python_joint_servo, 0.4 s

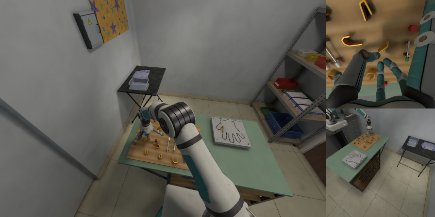R joints -43 53 81 0 45 15, 514 428 901, 0 0 -100, 88 47 0, 14, tips 0 -15 146, 113 -37 129, 9 12 147, -8 12 146, -112 -37 130. Torso joints 763. Base. Head 11 44. Camera 23 206 1713, 70 14 -70, 20 -98 0
arm.servo_j([-0.754, 0.929, 1.421, 0.003, 0.790, 0.261])
arm.gripper.move(0.014)
arm.move_thumb(0.000, -0.015, 0.146)
arm.move_index(0.113, -0.037, 0.129)
arm.move_middle(0.009, 0.012, 0.147)
arm.move_ring(-0.008, 0.012, 0.146)
arm.move_little(-0.112, -0.037, 0.130)
torso.move(0.763)
base.move(0.000, 0.000, 0.000)
head.move(0.198, 0.771)

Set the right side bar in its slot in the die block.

arm.servo_j([-0.760, 0.970, 1.415, -0.004, 0.751, 0.256])
arm.move_index(0.112, -0.036, 0.130)
base.move(0.000, 0.000, 0.001)
